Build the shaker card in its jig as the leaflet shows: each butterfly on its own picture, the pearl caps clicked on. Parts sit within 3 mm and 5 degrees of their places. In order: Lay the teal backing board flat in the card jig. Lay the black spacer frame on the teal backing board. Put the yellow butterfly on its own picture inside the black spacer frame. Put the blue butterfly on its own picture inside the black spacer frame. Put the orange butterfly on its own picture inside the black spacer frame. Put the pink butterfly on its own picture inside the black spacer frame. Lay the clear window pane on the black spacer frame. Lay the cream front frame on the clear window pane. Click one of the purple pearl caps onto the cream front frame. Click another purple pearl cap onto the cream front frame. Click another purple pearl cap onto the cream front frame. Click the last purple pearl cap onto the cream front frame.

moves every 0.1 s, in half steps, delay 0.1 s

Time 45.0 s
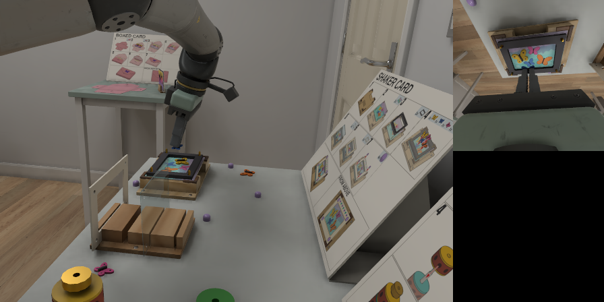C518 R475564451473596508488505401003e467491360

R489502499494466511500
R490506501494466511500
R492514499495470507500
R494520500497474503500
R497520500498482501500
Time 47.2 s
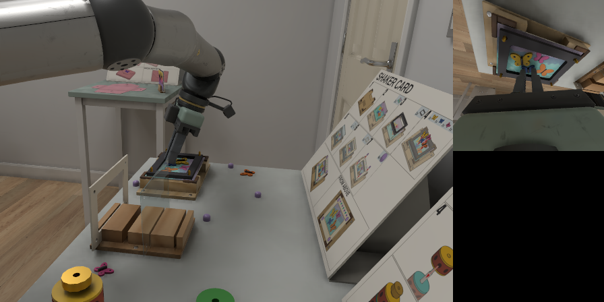C518 R472574451466594490529501404013e465502372

hold
hold
hold
R502488499
R504476499e500494500
R520462498e498494501
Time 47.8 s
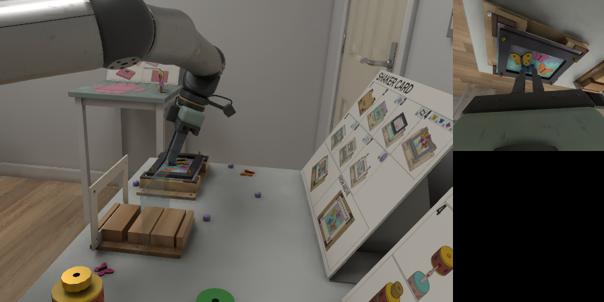C518 R472573451466594490529500404013e465502372

R539454495
R560460493
R571476493
R561488494
R540494494
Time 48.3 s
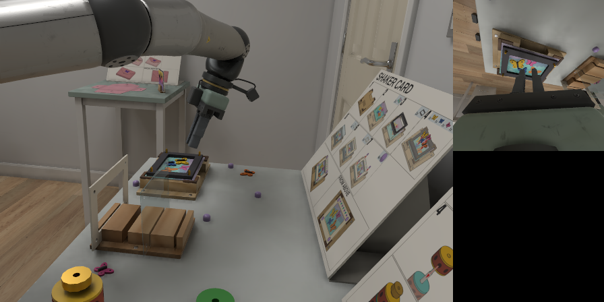C518 R486564449466594490529501404013e464501375

R520498496
hold
hold
B501500500
B510500500
B523500500
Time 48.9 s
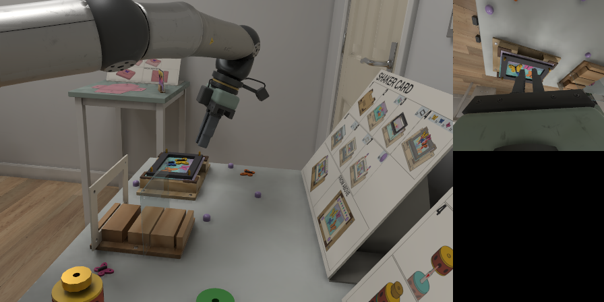C518 R490563449466594490529501404013e463503377

B534500500
B535500500
B525500500
hold
hold
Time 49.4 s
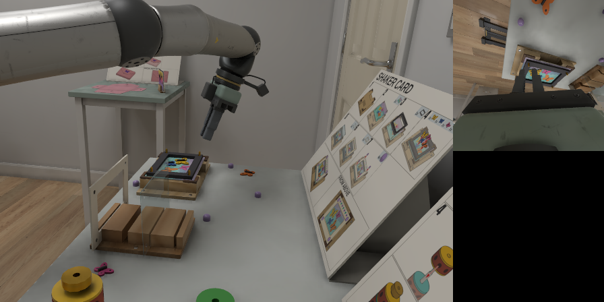C518 R492563464466594490529500404013e464503392

hold
hold
hold
hold
R500492500500502497500
R504482499499506493500
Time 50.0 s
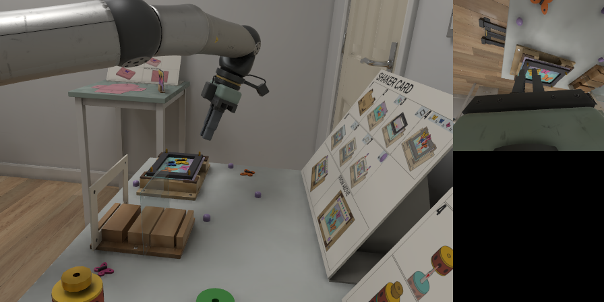C518 R492563463466594490529501404013e464503392

R514480498499512487500
R523486499500518482500
R534496497497522476500
R540508497497524473503
R543514500499526472500
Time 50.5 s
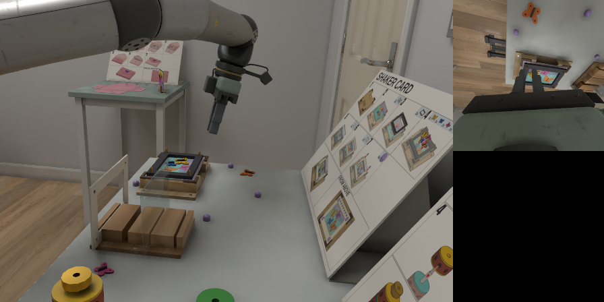C518 R497560463479597493516496401013e465497388

R543514497499526472500
R544512496499526472500
R544512496499526472500
R543512497499526472500
R543512500498526470500e494498508
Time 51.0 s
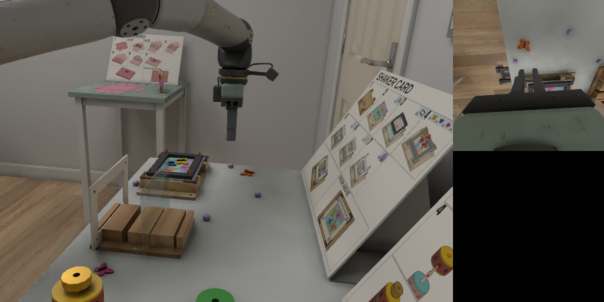C518 R508563462504600494490494401016e464492387

R541514498496524471500
R538518498497524473500
R530520498500522476500
R520526498500518479500
R510524499498512486500
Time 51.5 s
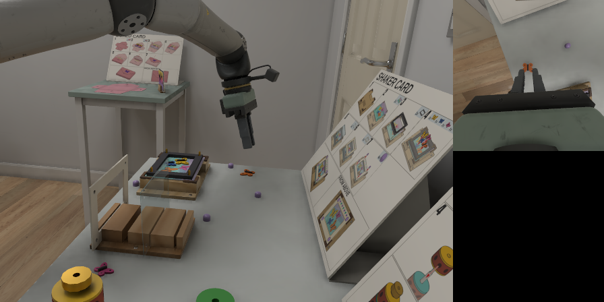C518 R519568462527596488466498406016e462492390

R503518500499506493500
R500510500
hold
hold
hold
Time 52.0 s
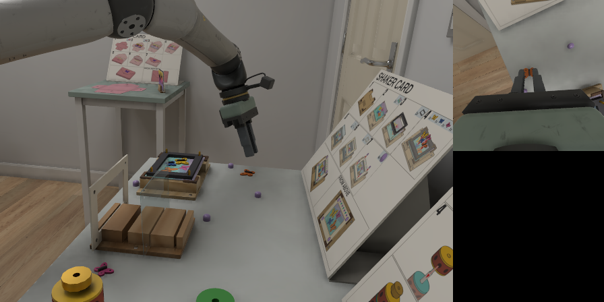C518 R520572462533594486460500408016e462493392

R500506500
R500516500
R500530500499500498500
R500538500
R500538500
R502532499
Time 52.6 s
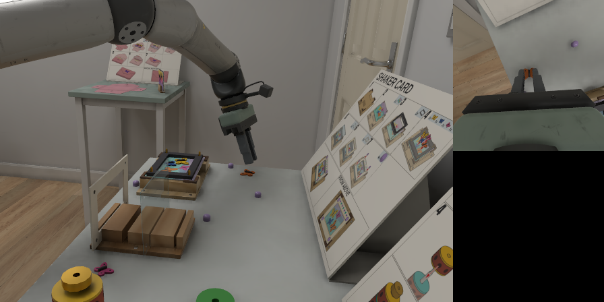C518 R520578462533593486460500408016e462496393

R500518500
R500508500
R500504500
hold
R500500500500498500484
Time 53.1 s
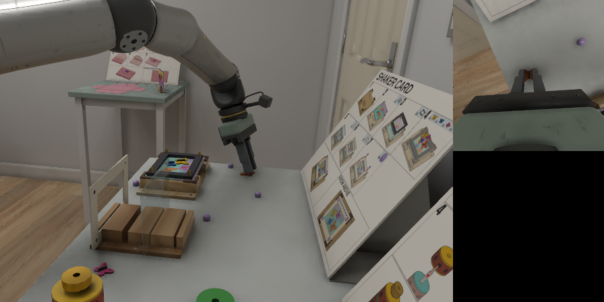C518 R520583462533593486460500408016e462498394

hold
hold
hold
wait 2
R500490500503504500500
R499478498503508500500
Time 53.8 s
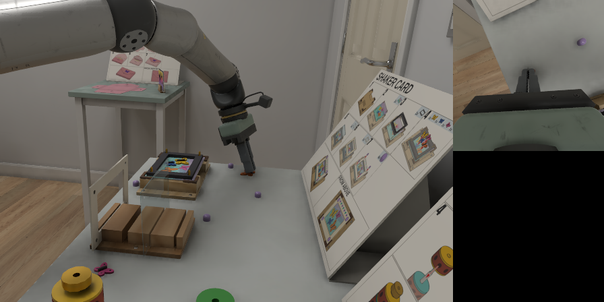C518 R520582462533593486461500408003e462498393

R495468497506516500500e504486489
R490468498508524503500
R486474493511530504500
R481484493511532504500
R481488490511534504500
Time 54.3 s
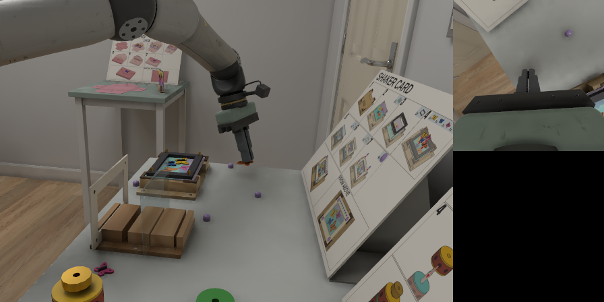C518 R518575461529595487445505416003e463494391

R481490490512534505500
R478490493512534505500
R479488494511536504500
R481488493511536504500
R481488490512534505500
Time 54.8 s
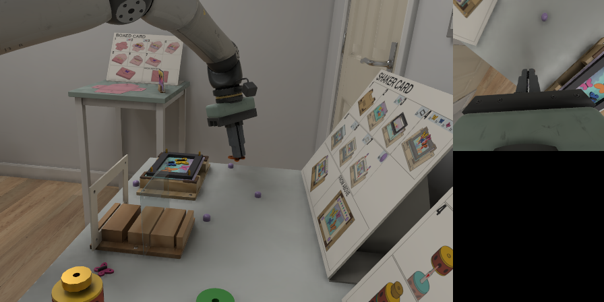C518 R512572458521597489419512443003e463488387

R479488492512534505500e506484479
R481490493511534504500
R481492493510536505500
R478492493508536506500
R479494492507536508500
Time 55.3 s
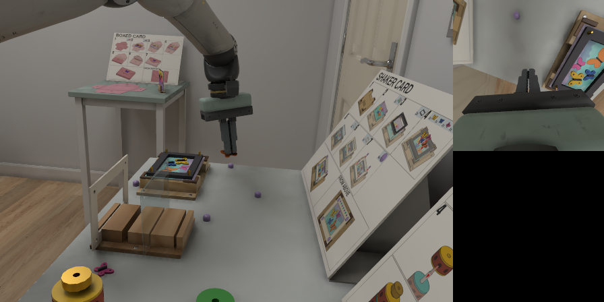C518 R507569456515599494404512474003e463483382

R481492490505536506500
R479492492505536506500
R478494493507536508500e502490485
R481494493507536508500
R482494492507534508500
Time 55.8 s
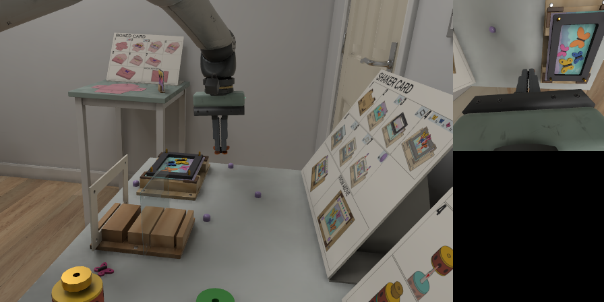C518 R501567454506600496401507509003e463479379

R479492494507534508500
R479492492505536506500
R481492493505536506500
R481496493504536507500
R481498490501536510500
